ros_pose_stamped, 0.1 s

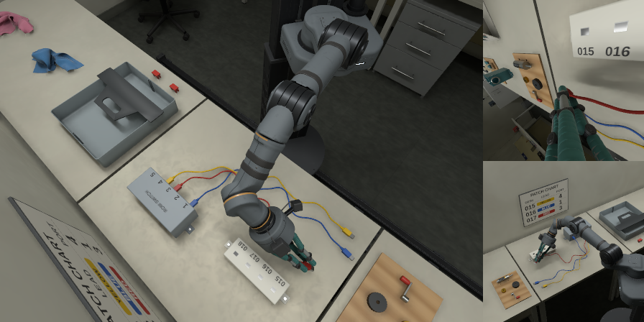R 694 -228 86, 48 51 -72, -15 -76 -63, 18. Base. Camera 778 -408 899, -47 8 -88, 21 98 -2
pose: {position: {x: 0.6943, y: -0.2279, z: 0.0863}, orientation: {x: -0.914, y: 0.153, z: -0.210, w: 0.311}}
gripper: {position: 0.0178}
base: {forward: 0.0000, left: 0.0000, turn_left: 0.000}

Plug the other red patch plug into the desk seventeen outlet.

pose: {position: {x: 0.6890, y: -0.2430, z: 0.0893}, orientation: {x: -0.941, y: 0.097, z: -0.196, w: 0.259}}
gripper: {position: 0.0089}
base: {forward: -0.0001, left: -0.0001, turn_left: 0.000}
